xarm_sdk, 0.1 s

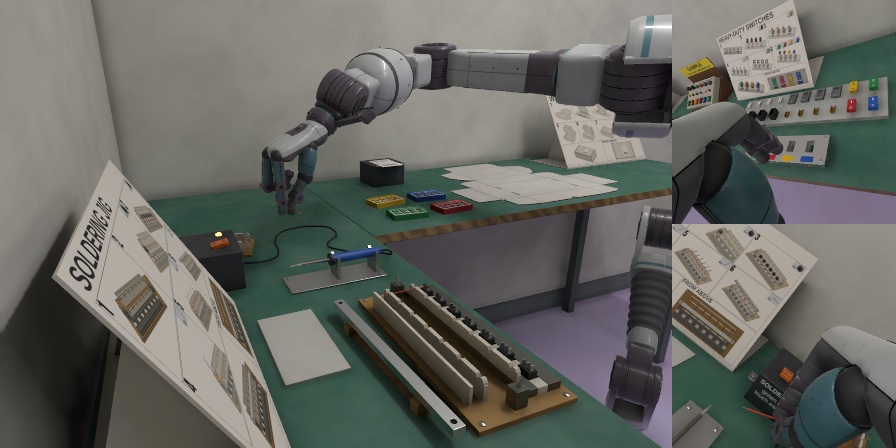R 573 -753 932, 17 -6 -98, 88 -43 18, 0, tips 21 49 154, 25 67 156, 9 54 88. L 718 -23 1033, 0 0 -100, -100 0 0, 119, tips 22 14 152, 30 -130 154, 6 -130 154. Camera 1232 -228 1174, -80 -50 -32, -52 85 -3
right.set_servo_cartesian([572.7, -753.2, 932.2, 169.7, -1.3, 64.0])
right.set_gripper_position(0)
right.move_thumb(21.4, 48.9, 153.6)
right.move_index(25.0, 66.6, 155.7)
right.move_middle(9.0, 54.2, 88.0)
left.set_servo_cartesian([718.1, -22.6, 1033.3, 179.9, 0.0, -90.0])
left.set_gripper_position(850)
left.move_thumb(21.5, 13.5, 151.9)
left.move_index(29.9, -129.7, 153.6)
left.move_middle(5.8, -130.2, 154.5)

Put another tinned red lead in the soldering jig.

right.set_servo_cartesian([579.6, -700.0, 934.2, 170.0, -1.7, 75.5])
right.move_thumb(22.3, 52.3, 152.6)
right.move_index(25.5, 62.7, 154.9)
right.move_middle(9.0, 54.2, 87.9)
left.set_servo_cartesian([718.1, -22.5, 1033.3, 180.0, 0.1, -90.0])
